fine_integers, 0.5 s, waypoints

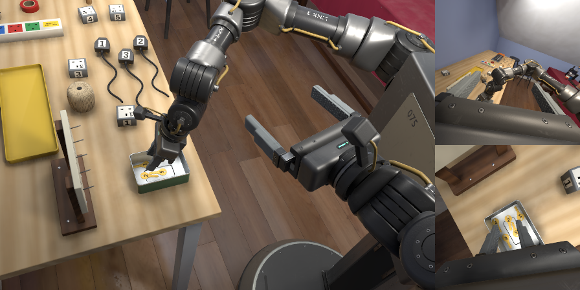R 618 -174 83, 38 1 -93, 3 -100 0, 36. L 409 20 503, 48 -87 -14, -87 -49 9, 110. Camera 573 389 890, -12 -61 -79, -99 3 13
61768,-17390,8320,-30757,-537,-6042,3583,40937,1998,50326,17203,-9179,14128,11000

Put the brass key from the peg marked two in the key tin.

58053,-17625,16577,-30780,-514,-6010,3583,40911,1989,50326,17203,-9184,14127,11000
